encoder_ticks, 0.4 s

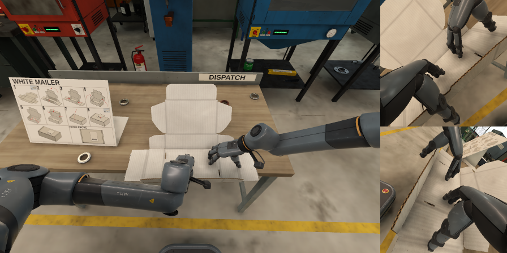R joints 77 64 -123 99 -24 14 87, 463 -148 821, -1 -6 -100, 24 97 -6, 96, tips 17 -13 122, 29 107 123, 6 107 124, -18 107 121. L joints 40 43 -88 122 7 -78 92, 402 10 834, -7 1 -100, -99 14 7, 96, tips 17 13 122, 29 -102 125, 6 -107 125, -18 -107 121. Torso joints 712. Base. Head 0 50. Camera 126 0 1463, 64 0 -77, 0 -100 0
2921,2781,646,3171,1775,2208,3042,96,17,-13,122,29,107,123,6,107,124,-18,107,121,2506,2538,1047,3436,2127,1164,3093,96,17,13,122,29,-102,125,6,-107,125,-18,-107,121,712,0,0,2048,2048,2617

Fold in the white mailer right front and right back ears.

2929,2767,633,3160,1775,2209,3052,96,17,-13,121,29,107,124,6,107,125,-18,107,121,2498,2524,1047,3387,2121,1198,3092,96,18,13,122,29,-106,123,6,-107,125,-18,-107,121,711,0,0,2048,2048,2617
